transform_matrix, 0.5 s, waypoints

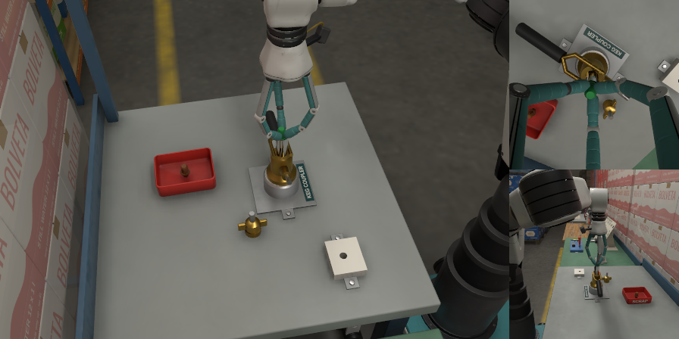R 438 -152 163, 1 0 -100, 0 100 0, 7, tips 0 -13 198, 5 3 198, -11 5 198. Camera 596 476 814, -10 -64 -76, -98 20 -3
matrix: -1.000 -0.001 0.009 0.438 -0.001 1.000 -0.002 -0.152 -0.009 -0.002 -1.000 0.163; gripper: 0.007; thumb: 0.000 -0.013 0.198; index: 0.005 0.003 0.198; middle: -0.011 0.005 0.198

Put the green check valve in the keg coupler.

matrix: -1.000 0.000 -0.001 0.438 0.000 1.000 0.001 -0.153 0.001 0.001 -1.000 0.161; gripper: 0.003; thumb: 0.000 -0.014 0.198; index: 0.006 0.003 0.198
